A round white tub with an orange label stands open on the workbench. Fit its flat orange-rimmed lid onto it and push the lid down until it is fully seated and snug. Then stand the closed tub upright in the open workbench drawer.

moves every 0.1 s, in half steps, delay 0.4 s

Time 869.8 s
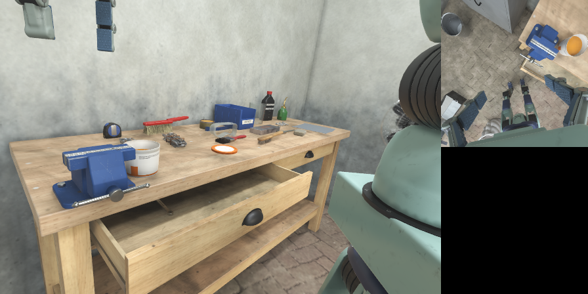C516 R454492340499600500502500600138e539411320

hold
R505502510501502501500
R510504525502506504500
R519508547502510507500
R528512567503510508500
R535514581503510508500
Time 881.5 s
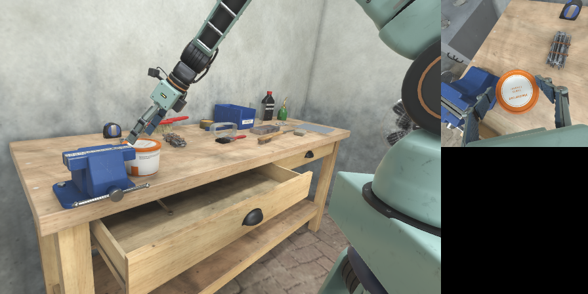C516 R447545425444583508514500599097e534434369

R500512500
R500524500
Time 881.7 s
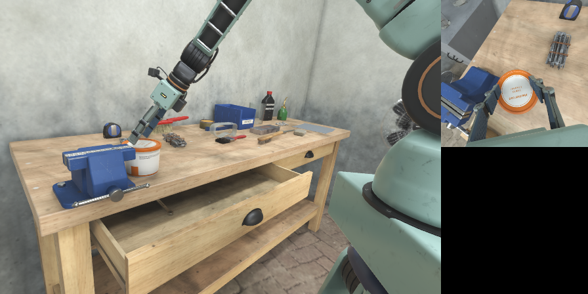C516 R447545425444583508514500599070e534434369

R500532500
R501542499
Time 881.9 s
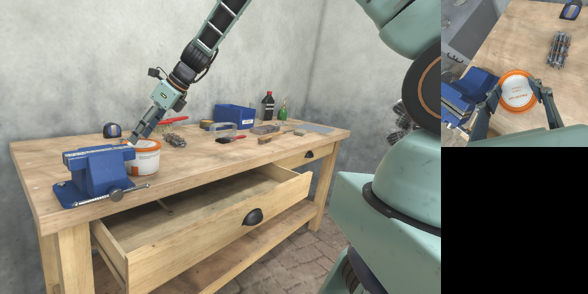C516 R447545425444583508514500599070e534434369

R501554499497500497497
R500562500
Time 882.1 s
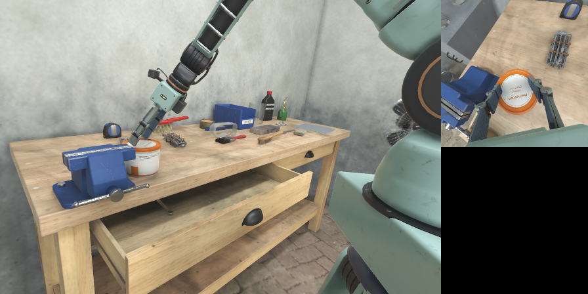C516 R447547425444582508514499599071e534435370

R500564500
R500564500498500493500
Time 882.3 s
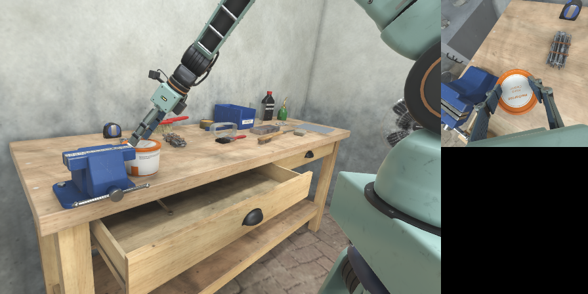C516 R447547425443582509514499599071e534435370

hold
hold
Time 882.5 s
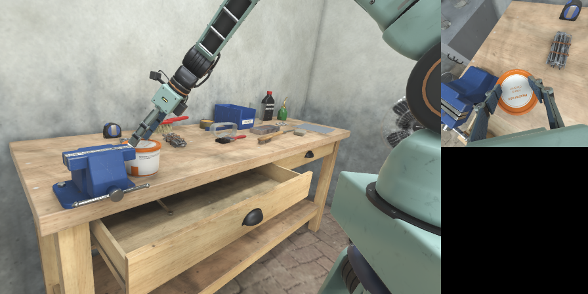C516 R447547425442581508514500599072e534436372

hold
hold
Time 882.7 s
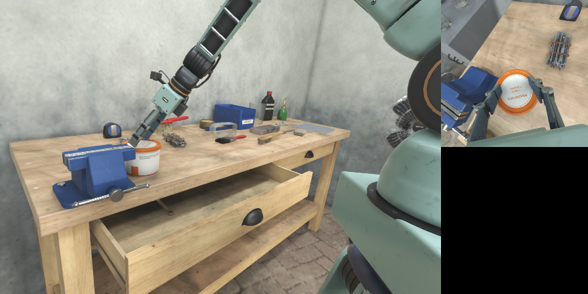C516 R447547425442581508513500599073e535436372

R499544499498500493510
R499526499498500493504
R501504499e482492481
R504482498500500494540e486486477
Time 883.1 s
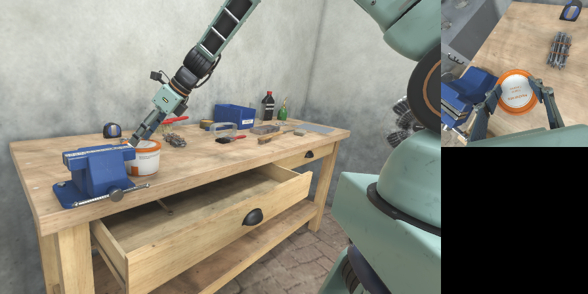C516 R447547425442581508513500599073e535437372

R501484499500500497540
R499490501501502499540
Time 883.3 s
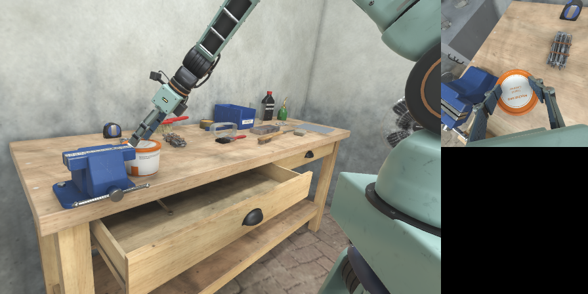C516 R447548425442581508513500599081e535436372

R500498500500500500540
R499500499500500500537
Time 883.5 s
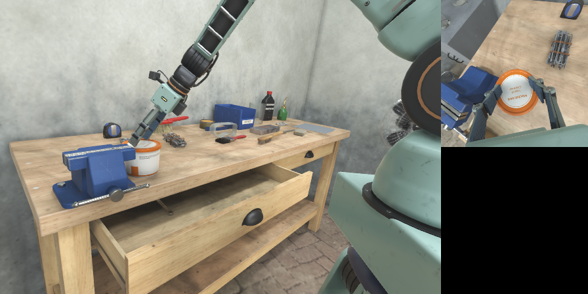C516 R447547425444582507513500599076e534436370

hold
hold
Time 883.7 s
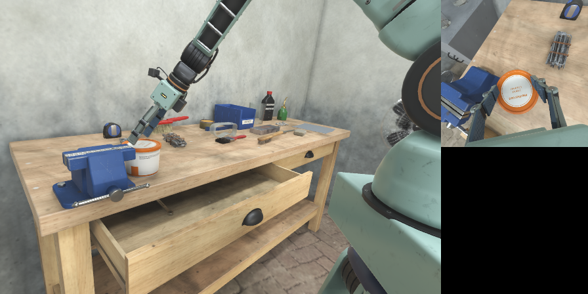C516 R448545425445583508514500599096e533434368

hold
R500504500
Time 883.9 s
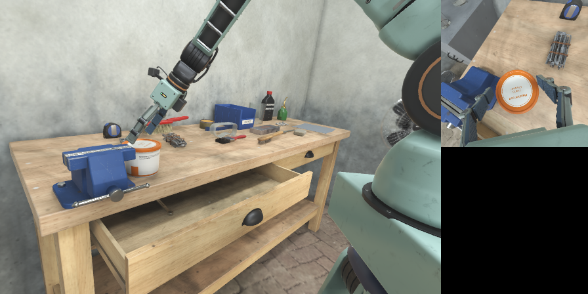C516 R447545425444583507513500599117e533434368

R503518500
R507536498
